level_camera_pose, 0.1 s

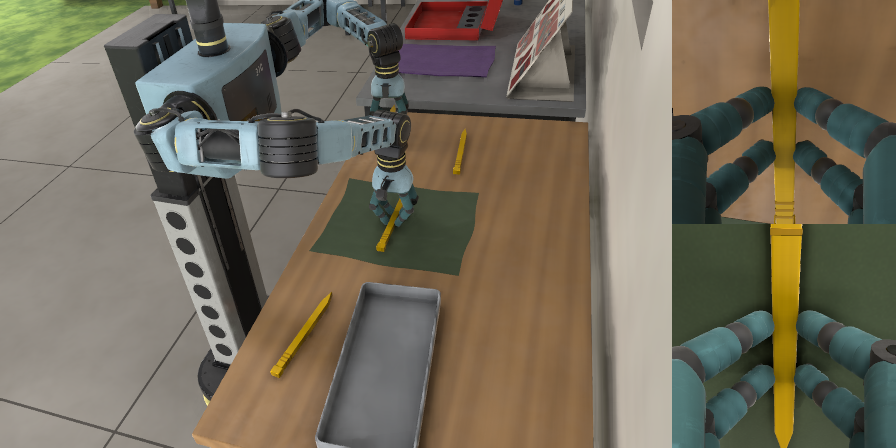R 45 779 988, 0 100 0, -94 0 34, 11, tips 19 -13 131, 19 14 131, -19 14 131, -19 -13 131. L 63 728 1327, 0 100 0, 98 0 -21, 9, tips 19 12 131, 19 -12 131, -19 -12 131, -19 13 131. Base. Camera 797, -7 62 78, 99 11 0
R511695497500600500406500534011t500500500i500500500m500500500r500500500 L516682582500600500598500479009t500500500i500500500m500500500r500500500 B500500500

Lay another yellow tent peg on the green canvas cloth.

R512694497500600500406500534017t500498500i500504500m500504500r500498500 L514682566501600500597499476000t500491497i500514494m500514494r500486494
